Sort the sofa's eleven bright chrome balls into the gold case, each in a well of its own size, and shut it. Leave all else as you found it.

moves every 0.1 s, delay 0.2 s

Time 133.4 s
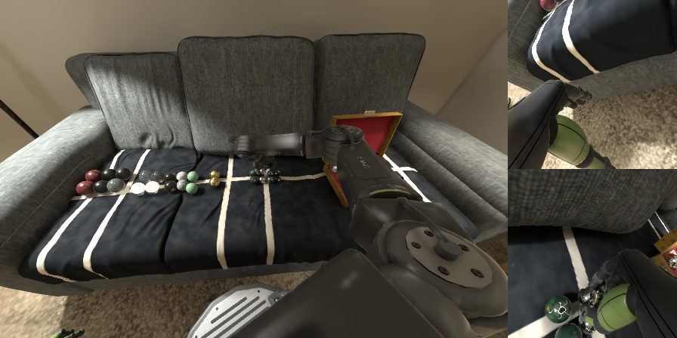C545 R511635386500600499574500568014t515527624i516568625m507543565r490541558l479540552e560566340 L393652241500600501550501413096t515512623i521394624m504394625r487393622l472396602e436607151 E470545

R537482471500499500500t501517495m500501499l500501499
R542487470500498500500t501516496i501485496m500501499r499501499
R545490472i502485496r499501499l500501499
R548493477
R551495483499499500500
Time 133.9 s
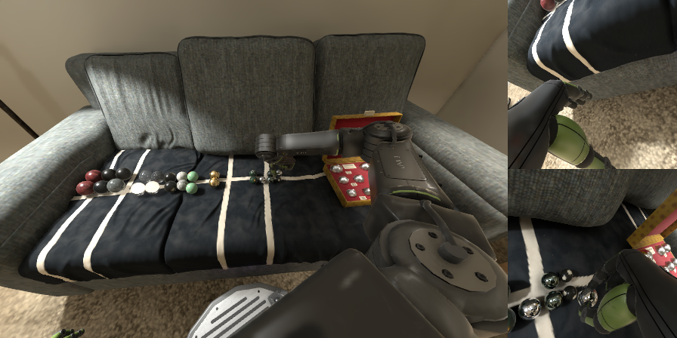C545 R531627372500600500572500570015t515527624i515568625m507545563r490542556l478541551e583561332 L393652241500600501550501413096t515512623i521394624m504394625r487393622l472396602e436607151 E470545

R552496489499498500500t502515496i502485496r500501500
R553496491499498500500t501514496i501486496
R553496492499498499500
R553496493500498499500
R553496494
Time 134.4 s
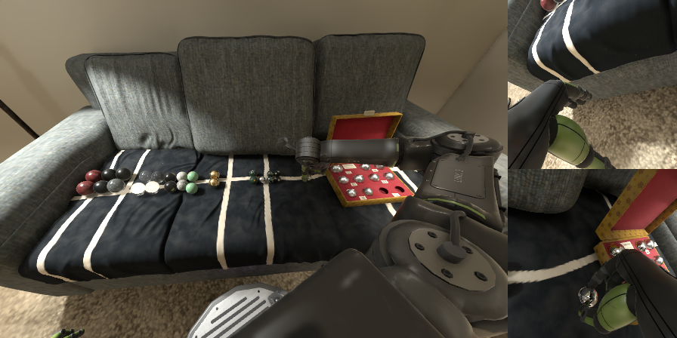C545 R560624365500600499570501572015t515527624i515568625m507545563r490543556l478542551e607556312 L393652241500600501550501413096t515512623i521394624m504394625r487393622l472396602e435607151 E470545

R552496494500499500500
R553496494500499500500e522494454
R553496494500498500500e518496454
R553497493e513495457
R553496493500499500500e510493460
